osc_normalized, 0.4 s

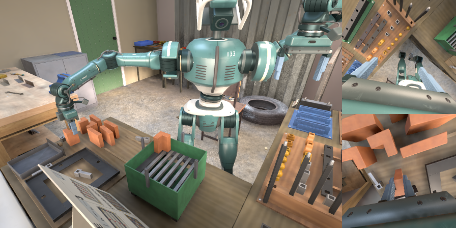R 310 -660 92, 0 0 -100, 58 81 0, 21. L 340 241 395, 0 0 -100, 0 -100 0, 110. Base. Camera 972 -78 574, -87 -14 -48, -14 99 -2

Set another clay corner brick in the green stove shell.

[0.035, 0.043, 0.517, 0.000, 0.002, -0.043, 0.99, 0.000, 0.000, 0.000, 0.000, 0.000, 0.000, -1.00, 0.000, 0.000, 0.000]
